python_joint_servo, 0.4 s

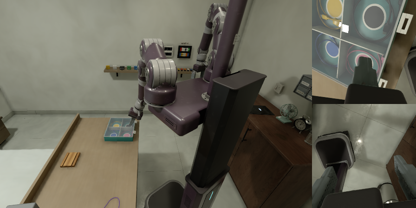R joints 38 22 35 98 0 25 -38, 343 -409 357, 0 0 -100, 0 -100 0, 94. L joints -21 70 53 43 -73 25 56, 449 135 87, 23 34 -91, -51 -76 -41, 0. Torso joints 986. Base. Camera -366 533 815, 67 -52 -53, -59 -81 4
right.servo_j([0.662, 0.392, 0.605, 1.716, 0.000, 0.430, -0.663])
right.gripper.move(0.094)
left.servo_j([-0.364, 1.228, 0.928, 0.747, -1.267, 0.428, 0.986])
left.gripper.move(0.000)
torso.move(0.986)
base.move(0.000, 0.000, 0.000)

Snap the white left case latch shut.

left.servo_j([-0.372, 1.317, 0.890, 0.693, -1.258, 0.429, 0.983])
